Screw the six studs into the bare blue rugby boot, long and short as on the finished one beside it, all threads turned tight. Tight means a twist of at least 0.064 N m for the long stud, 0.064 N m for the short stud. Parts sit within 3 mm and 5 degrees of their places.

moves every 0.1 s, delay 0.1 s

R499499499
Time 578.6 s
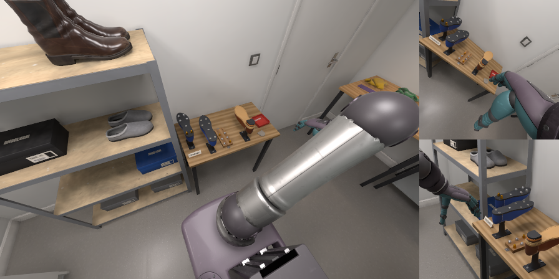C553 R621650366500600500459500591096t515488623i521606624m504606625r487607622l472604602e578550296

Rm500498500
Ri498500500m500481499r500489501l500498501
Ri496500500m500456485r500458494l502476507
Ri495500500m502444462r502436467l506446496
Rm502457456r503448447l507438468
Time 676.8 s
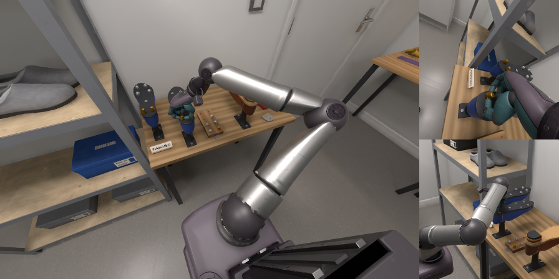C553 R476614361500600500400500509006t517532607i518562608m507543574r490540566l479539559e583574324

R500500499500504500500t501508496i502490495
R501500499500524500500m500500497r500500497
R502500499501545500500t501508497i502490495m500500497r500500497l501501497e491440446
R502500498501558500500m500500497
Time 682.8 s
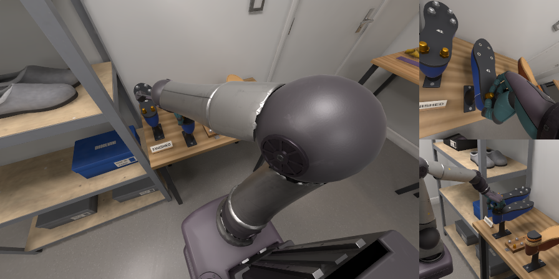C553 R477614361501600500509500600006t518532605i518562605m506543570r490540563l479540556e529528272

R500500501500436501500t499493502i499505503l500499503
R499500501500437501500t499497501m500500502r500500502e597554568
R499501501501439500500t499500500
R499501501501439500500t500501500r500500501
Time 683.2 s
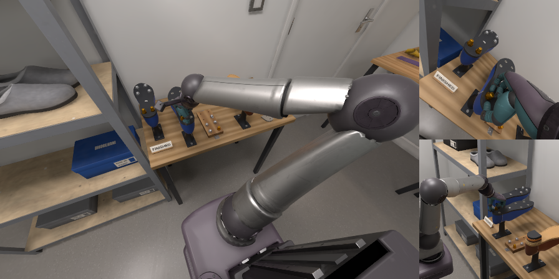C553 R477614361501600499442501581014t517526607i517567608m506543574r490540566l479539559e563538290

R500501501500438500500i500499500
R499501501500437501500t501504500i501496500e532591581
R499501500500450501500t501505500i501494500
hold
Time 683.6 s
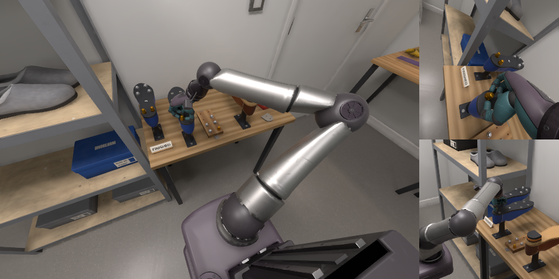C553 R476614361501600500404501527011t517528607i518565608m506543574r490540566l479539560e582564315

R500500499500486500500i500494500
Rt500498499i500498499
Rt500501498i501495497m500501499r500500499l500501499
R501500499500501500500t500505496i502492495m500500497r500500497l501500497
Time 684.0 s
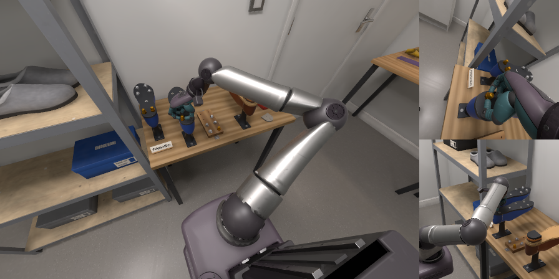C553 R476615361500600500400500509008t518530606i518562609m506543574r490540566l479539560e583574324

R501500499500519500500t501508497i502491495
R502499499500541500500t500506498m500500497r500500497l501500497
R502499498501557500500t500507498i501490496m500500497r500500497l501500497e480422429
R502500498501562501500m500500497r500500497
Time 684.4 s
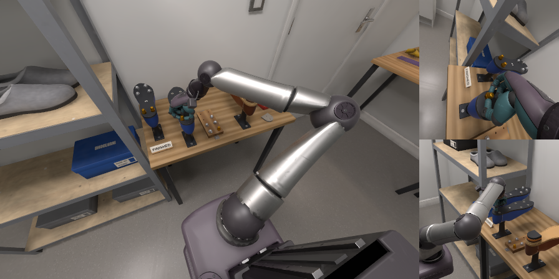C553 R476615361501600499403501525006t518532605i519561608m506543571r490540563l479539557e583568318

R502500498501562501500t501507497i502489495m500500497r500500497l500500498
R502500498501561501500m500500497r500500497l500500498
R501501498501561501500m500500497
R501501497501565500500m500500497r500501498l500501498
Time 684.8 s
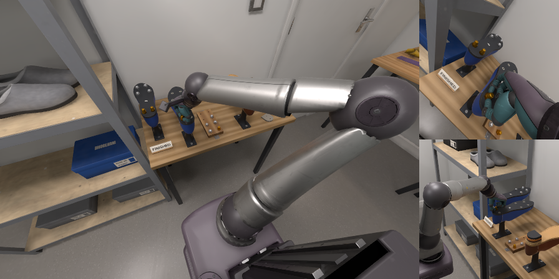C553 R477614361501600500447501585005t518532606i519561609m506543567r491540559l479539553e567541293

R500501497501569500500
R500501497501572500500m500501498
R500501498501573500500i501490495r499501499
R499501498501557500500t500503499i500495498
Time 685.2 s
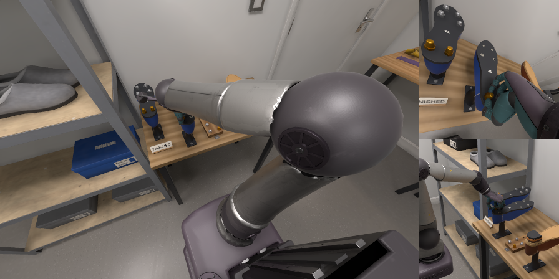C553 R477614361500600499509501600006t518532606i519561609m506544564r491541558l479540552e533528273

R499501499501535500500t500499500i500501500m500499501r500499500
R500501500501503500500t500497500i500503500r501499501e493501498
R501500501501475500500t500495500i500505500e544492511
R501500501500454500500t500495500
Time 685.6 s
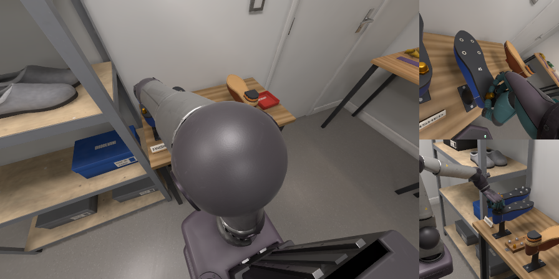C553 R477614360500600500550500587008t517530606i519563609m506543564r491540558l479540552e509530265

R502501501500441500500t500498500i500504500m500500501l500500501e607498539
R500501501500435500500i499501499m500500505r499500503
R500500501500434501500m500500506r499500504l500499505
R499500501501435501500m500500505
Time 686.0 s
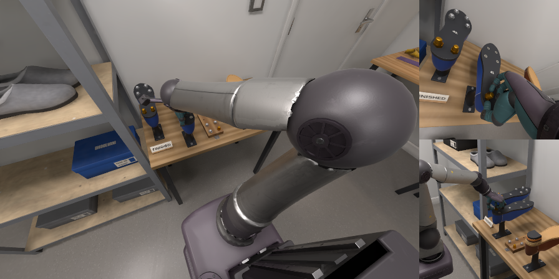C553 R477615361501600499489501599013t517527606i518567608m506543567r491540559l479540553e538529275

R499500501501437501500m500500504r500501503
R500501501501438500500m500500503r500501503l500500502
R499501501500438500500m500500503r500500502l500500502
R499501501500434500500r500500502e549597588
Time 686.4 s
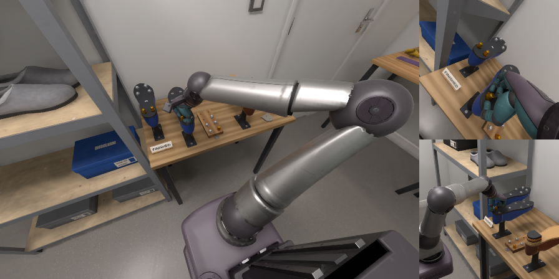C553 R476614361500600500433500575013t518527606i518567608m506543572r490541563l478539557e571544297

R499501501500436501500t500505500i500495500m500501501r500500502l501500502
R499501500500452501500r500500502
R500501500500471501500i500495500
R500500498500486500500i501495500
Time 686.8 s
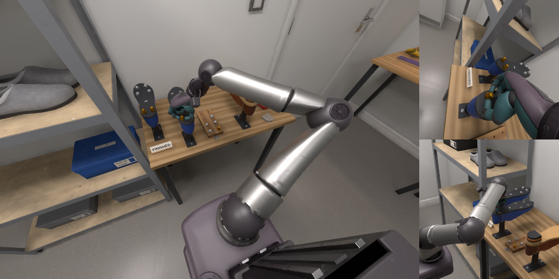C553 R476615361500600500401500513008t518531606i518563608m506544574r490541566l479539559e583572321

Rt500499500i501498499
Rt500501498i501496497m500500498r500500497l500500498
Rt501504497i501494496m500500497l500500497
Rt501505498i501493497m500500497
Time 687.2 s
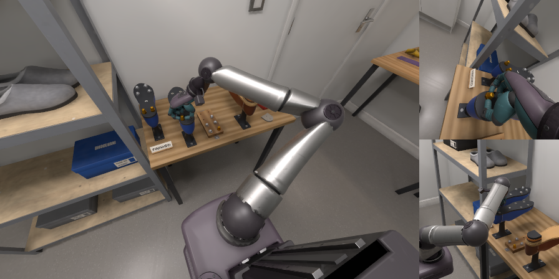C553 R476615361500600500400500505007t517531606i518562608m506544573r490540565l479539559e583576325

Rt501505498i501493497m500500497r500500497l501500497
R501499499500507500500t501506498i502492496m500500497r500500497
R501499499500528500500m500500497l501501498e502468470
R502499499501549500500t501508497i502490496m500500497r500500497l500500498
R502499498501561500500m500500497l500500498
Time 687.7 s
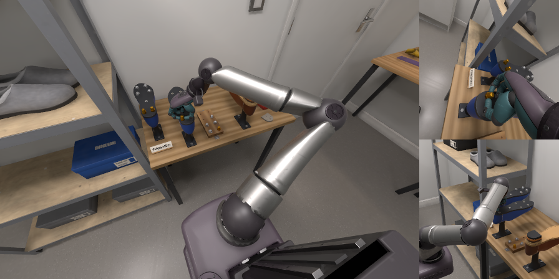C553 R476615361500600500400500508006t518532605i518562608m506544569r490540561l479539555e583573323

R502500498501564501500m500500497r500500497l500500498e455409416
R501500498501563501500m500500497l500501498
R501501498501563501500
R501501498501565501500m500501498r499501499
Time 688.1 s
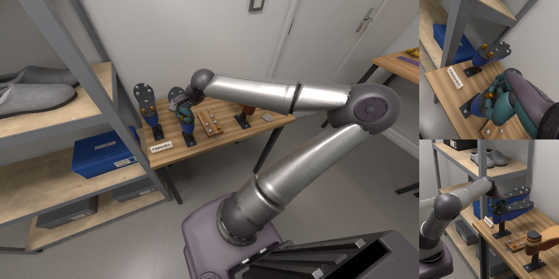C553 R477615361501600499431501572006t517532606i519562609m506544565r491540558l479540553e572546298

R501501498501569500500
R500501498501562500500t501504498i500494497r500501500
R500501498501542500500t500501500i500499500m500499501r501499500
R500501499501512500500t500498500i500502500
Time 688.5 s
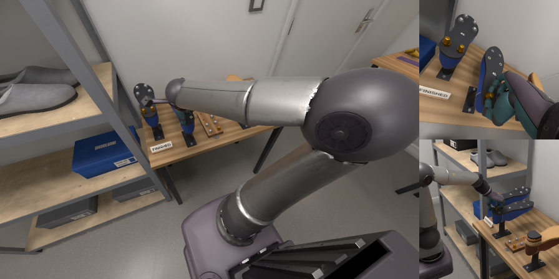C553 R477615361500600499496501600006t517532606i519562608m506545563r490541557l479540552e540529276

R501500501500479500500t500496500i500504500
R501500501500455500500t500495501i500504500
R501500501500443500500t500497500
R500500501501439501500i500502500
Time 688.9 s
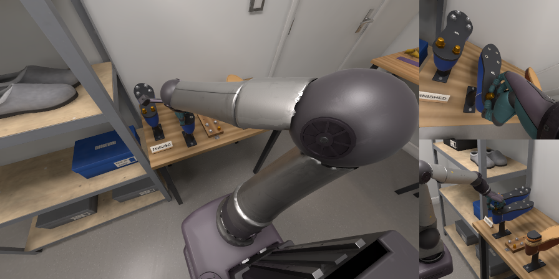C553 R477615361501600499490501599011t517529606i518565608m506544564r491540557l479540552e543530278

R499500501501438501500m500500503r500500502l500499502
R499500502501437501500i499501499m500500506r499500504
R499501502500435500500i499500499m500500506r499499504l500499505
R499502501500437500500t501505500i500494499m500500508r499500507l500499506
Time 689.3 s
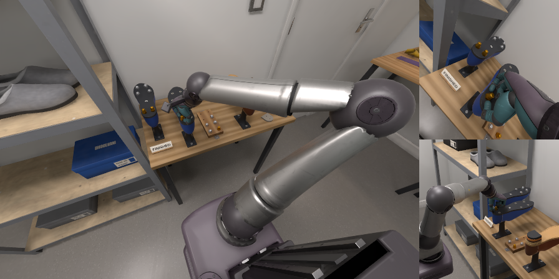C553 R476614361500600500436500577013t517527606i518567608m506544565r491540558l479540553e573547300

R500502500500453500500i500495500
Ri500495500r500501504
R500500499500488500500t500502500i500495500
Ri500499500
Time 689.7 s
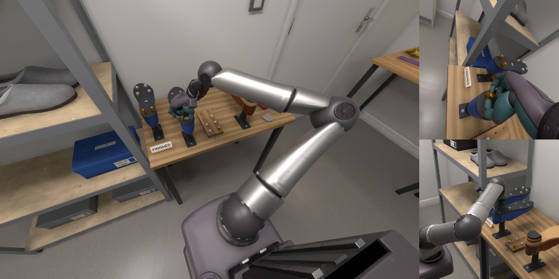C553 R476615361500600500403500522007t518532606i518563608m506543574r490540566l478539559e583570319

Rt500499499i501497498m500500499r500500499
Rt500503498i501494497m500500497r500500497l501501498
Rt501506496i502491495
Ri501492496m500500497r500500497l501501497
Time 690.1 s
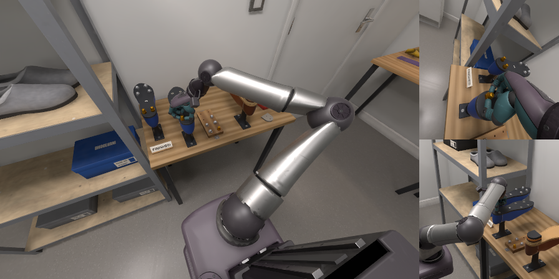C553 R476615361500600500402500518006t518532606i518561607m506543573r490540565l479539559e583571321

R501499499501504500500t501508497i502490496m500500497r500500497
R501499498501521500500m500500497r500500497l500500498e498474475
R502499498501542500500m500500497r500500497l500500498
R502500497500556501500m500500497r500500497l500500498
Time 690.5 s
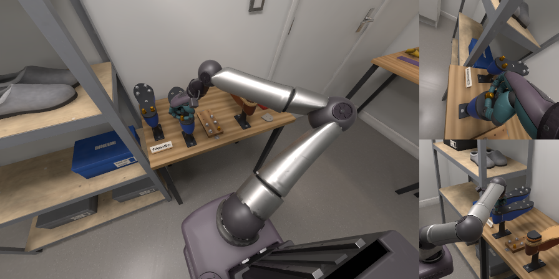C553 R476615361500600500403500525005t518533606i519561608m506544569r490540562l479540556e583569319

R502500497500561501500
R501500497500562501500i501490494m500500497r500501497l500501498e423418417
R501501497500563501500t500507497m500500497
R501501498501551500500t500503499i501495498m500500499r500500499l500500499
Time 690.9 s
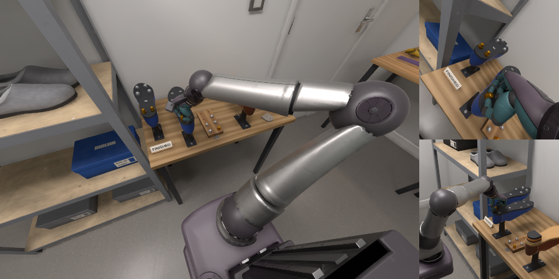C553 R477614361500600499436501577004t518533606i518561609m507544566r490540559l479540553e569543295

R500501499501533500500t500499500i501500500m500500502r500499501l500499501
R500501499501504500500t500497500i500502500
R500501500500477500500t500495500i500505500r500500501
R500500500500456500500t500494501i499507499m500500503r500500502l500500502
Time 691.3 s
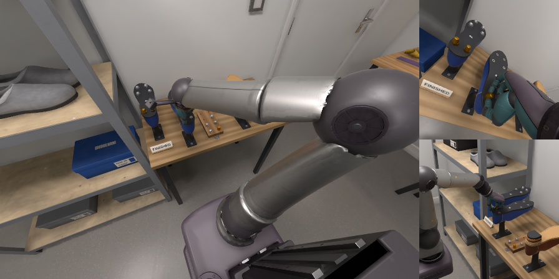C553 R477615361500600500473500596006t517532606i519561609m506544566r490540558l478540553e550532281

R500500501500446500500t500497500m500500505
R500500501500441500500t500499500i499503499m500500505r500501504e579579581
R500501502500437500500i499500500m500500504r500500504l500500502
R499502501500434500500t500503500i500496500m500500503r500500505l501499505
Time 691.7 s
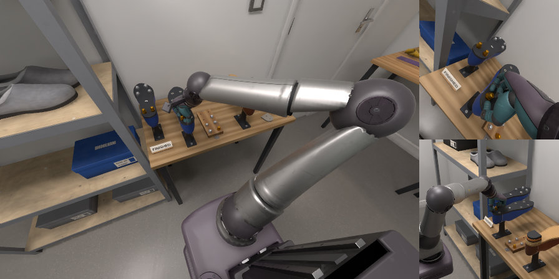C553 R476614361501600500428501570014t518527606i518568608m506543571r490540561l478540555e573547299

R499502501500448501500t500505500i501495500
R499501500500468501500i501495500
Ri501495500
R500499498500494500500i500495500
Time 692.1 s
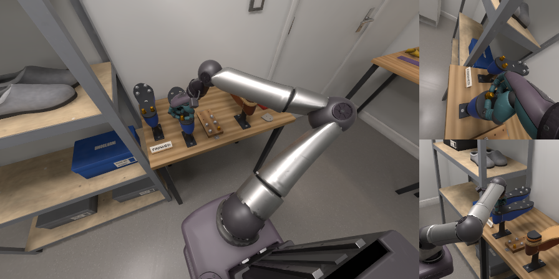C553 R476615361500600500402500518008t518531606i518564608m507543574r490540566l479539560e583571321

Rt500498500i500495500
R500500499500500500500t500499499i500498498l500501499
R501500499500512500500t500503498i501495497m500500497r500501498l500500498e501488488
R501500499500527500500t501508496i502492495r500500497l501500497
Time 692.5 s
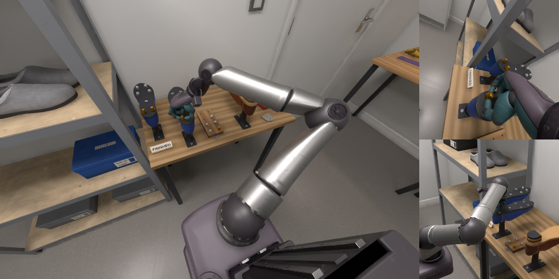C553 R476615361500600500401500513007t517530606i518561608m507543574r490540566l479539560e583573323

R502500498500539500500t501507497m500500497l501500497
R502500498501545500500t501508497i502490495m500500497r500500497
R502500498501548500500m500500497r500500497l500500497e466431437
R502500498501549500500m500500497
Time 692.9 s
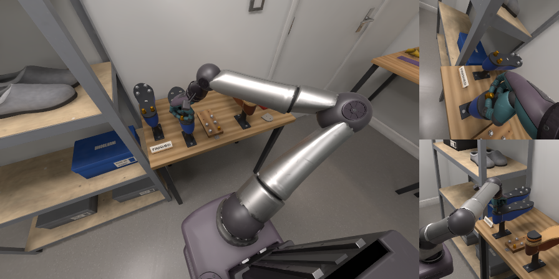C553 R476615361500600500411501546005t517533605i519561608m507543570r491540563l479539556e581560311

R502501498500549501500m500500497r499500497l500500498
R501501498501548501500m500500497r499500497l500501498
R501501499501537500500
R501501499501523500500t504506497i501490495m500500498
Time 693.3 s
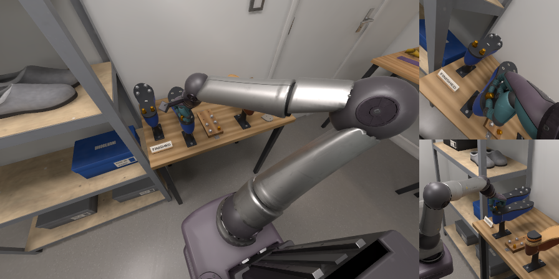C553 R477614361500600500447500585005t515533606i519562608m507543566r490540559l479539554e564539291

R501501499500511500500t502503499i500496498m500501500r500501500
Rt501499500i500501500m500500501r500500501l500499501
Rt501497501i500503500
Rt500495501i500505500
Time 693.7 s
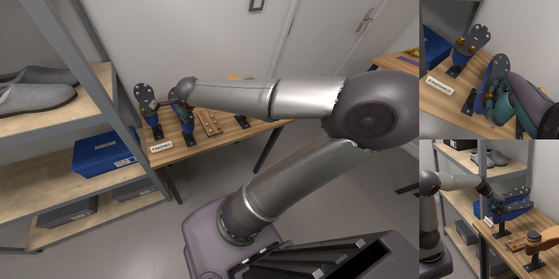C553 R477614361500600500464500593005t514533606i518562608m507544565r490540558l479540553e555534284

Rt500495501
Rt500498499
Ri500502501
Ri500502501
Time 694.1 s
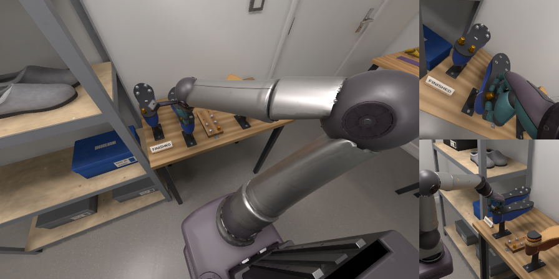C553 R477615361500600500465500594012t514528606i519566608m507543566r490540559l478539554e554533283

R500499500t500498500i499504501m500500502r500500501l501500501
R500493500t502498500i499504500m500500505r500500502l500500503
R501485500i498504500m500500506l501500503
R505476502i499501499m500500505r500501504l500500503
R510469504i500499500m500500503l500501503
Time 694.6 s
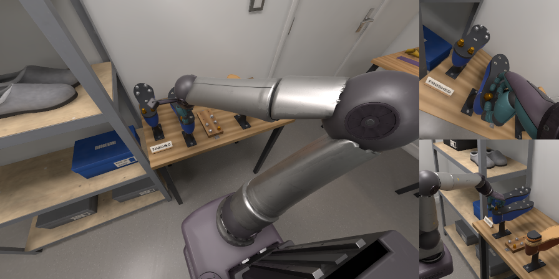C553 R477612361500600500465500594016t516526606i517570608m507543571r490540561l479539556e555534283

R524471511500497500500i500498500r500501503l500500502
R540477519500493500500t501500501m500500501r500500502l501500502
R552486525500490500500r500500502
R559493528500488500500
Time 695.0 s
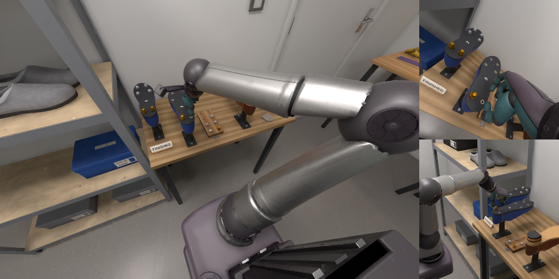C553 R485604365500600500461500592015t517526606i517568608m507543574r490540565l479539559e565538285

R561498529500488500500r500500501
R562500529500488500500
R558509527500488500500
R552521525500487500500e540544514
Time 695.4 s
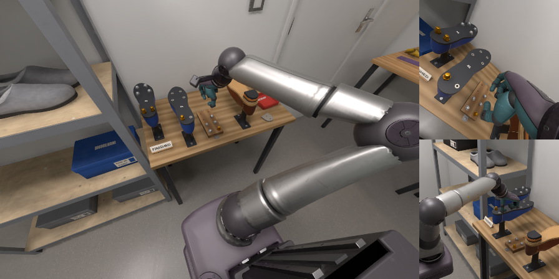C553 R502602373500600500450500587015t517526607i517568608m507543574r490540566l479539560e581549289

R538537518500487500500e534542516
R522552510500487499500e527538516
R509561504500488499500e521535517
R502565500501488500500
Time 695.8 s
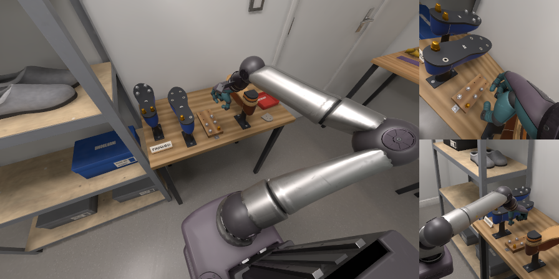C553 R516615380500600500437500578015t517526607i517568608m507543574r490540566l479539560e593563293

R500563499501487500500
R499559498500487500500
R499550499500487500500
R500541499500488500500e510531515
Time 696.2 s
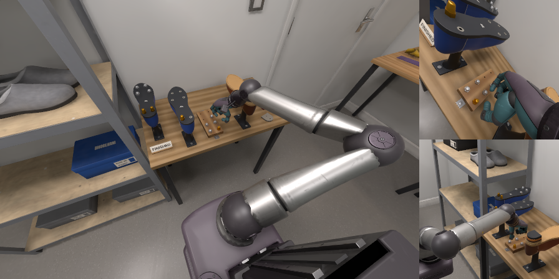C553 R516635380500600500427500568015t517526607i517568608m507543574r490540566l479539560e598574299

R499527499500491500500e508524511
hold
hold
R500501499
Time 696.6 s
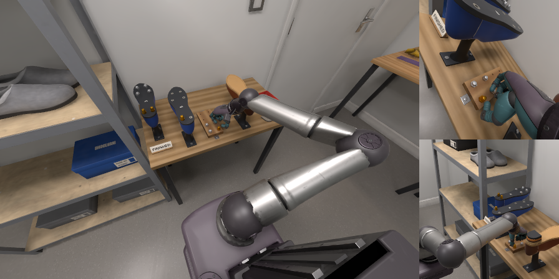C553 R516644380500600500421500561015t517526607i517568608m507543574r490540566l479539560e601582303

hold
hold
R500507499501499500500
R500514499
R500519499500498500500
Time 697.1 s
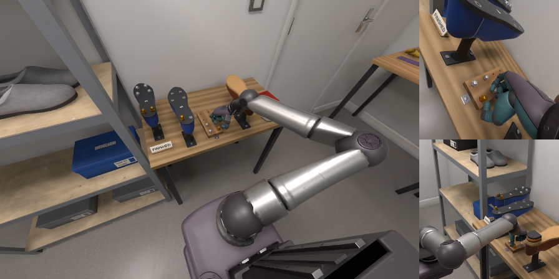C553 R516645380500600500420500560015t517526607i517568608m507543574r490540566l479539560e601583303

R499518499
R499515499
R499512499
R500509499
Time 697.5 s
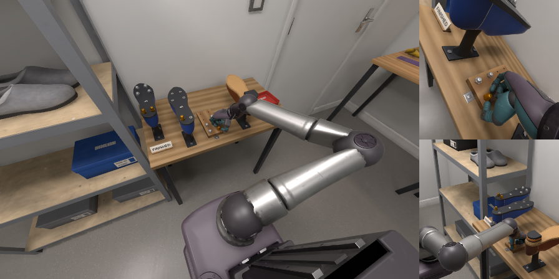C553 R516651380500600500419500559015t517526607i517568608m507543574r490540566l479539560e602585304

R500506499t500505500i501495500
hold
R500502499
Ri500495500
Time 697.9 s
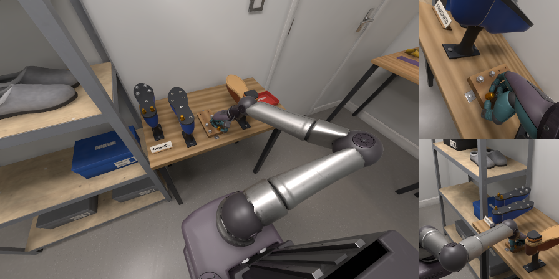C553 R516653380500600500419500559010t517529607i518565608m507543574r490540566l479539560e602586305

hold
Rt500501500i500496501
Ri500500501
Rt500501499i500498499
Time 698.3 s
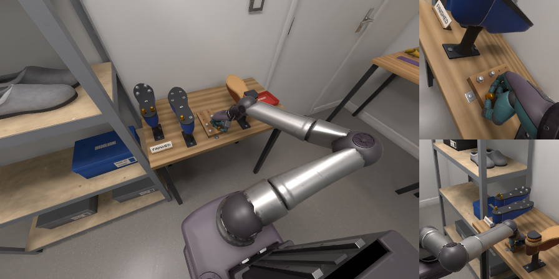C553 R516653380500600500419500559006t517531607i518561608m507543574r490540566l479539560e602586305

Rt501504498i501496498m500500497r500500497l500500498
Rt501506497i501493497
Rm500500497r500500497l501500497
R500500499t500507497i501492497m500500497r500500497l501501497
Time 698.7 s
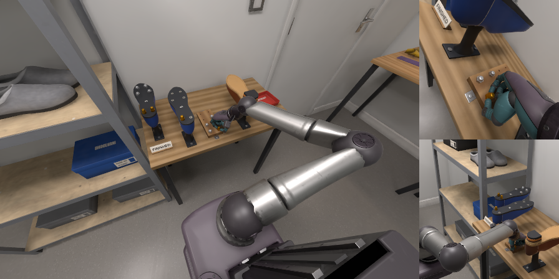C553 R516653380500600500419500559005t518532606i518560607m507543571r490540563l479539558e602586305

R500497499m500500497r500500497
R500492499m500500497r500500497l500500498
R500487499m500500497r500500497l500500498e500497497
R500481499e500496496
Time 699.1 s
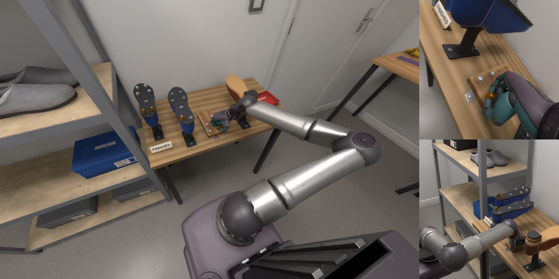C553 R516652380500600500419500559005t518532606i518560608m507543568r490540560l479540555e602585305

R500475499m500500497r500501497l500501498e500494495
R500467499e498491495
R500457499e497486493
R500447499500501500500m500501498r499501499l500501498e495483493
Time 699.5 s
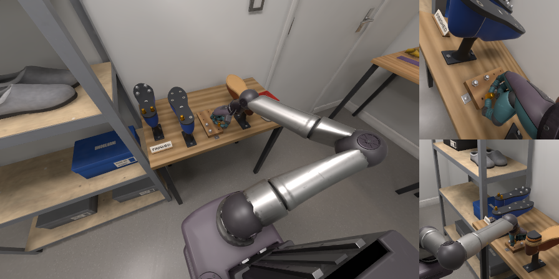C553 R516645380500600500419500559005t518532606i518560608m507543565r490541557l479540553e601583303

R499440499e493480493
R499435499500501500500e492479493
R499433499500501500500m500501499r500502499e490478494
R497433498e489477496
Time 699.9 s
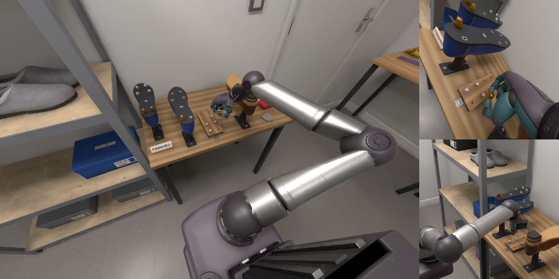C553 R516624380500600500420500560005t518532606i518560608m507544563r490542556l478541551e600577301

R487440492500501500500e486475498
R474449486e483473500
R459466479500501500500e480473501
R449482474e478472502
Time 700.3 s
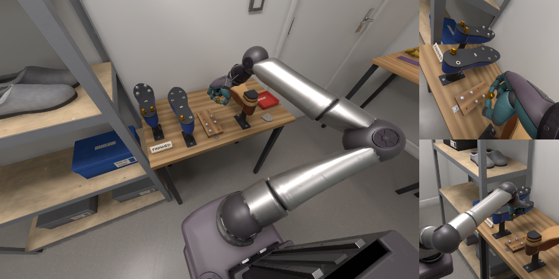C553 R511606378500600500421500561006t518532606i518560608m507545562r490543556l478541551e595570300

R443494471500501500500e476473503
R442499471500501500500e475473504
R450504474e477477504
R459508479500501500500e480481503
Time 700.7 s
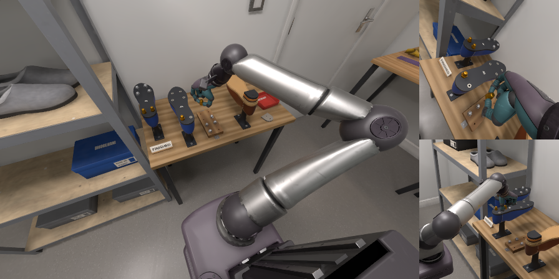C553 R494603369500600500421500562006t518532606i518560608m507545562r490543556l478541551e588560300

R473513485
R484516490500501501500
R492513495
hold
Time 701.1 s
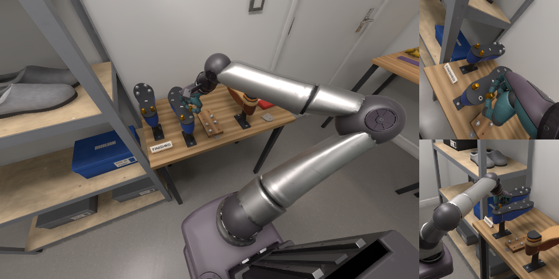C553 R485607365500600500422500563006t518532606i518560608m507545562r490543556l478541551e583555301

hold
hold
hold
R501506499i502491496
R501511499t501507496i502490495
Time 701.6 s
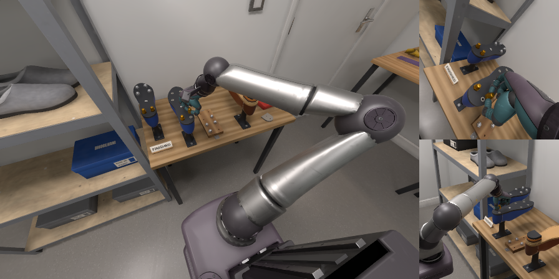C553 R484608364500600500422500563006t518532606i518560608m507545562r490543556l478541551e582555301

R501513499
R500512500
R500509499
R500507499
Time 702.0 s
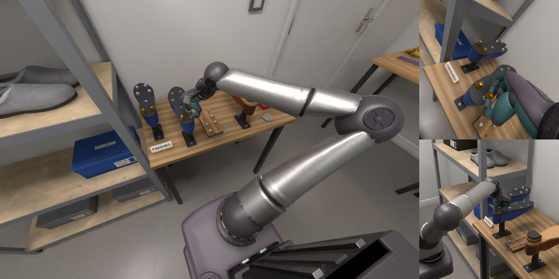C553 R485612364500600500422500563006t518532606i518560608m507545562r490543556l478541551e583555302

R500505499
hold
R500502499
R500501499500503500500
